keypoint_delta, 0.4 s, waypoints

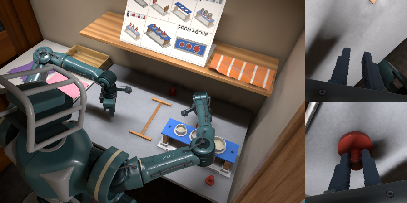R 284 975 755, 23 97 9, -40 1 92, 19. L -170 877 737, 0 100 0, -2 0 -100, 20. Base. Camera 1012, 2 73 68, 100 -3 0

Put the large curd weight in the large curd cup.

R503450477493499517508499483 B500500500
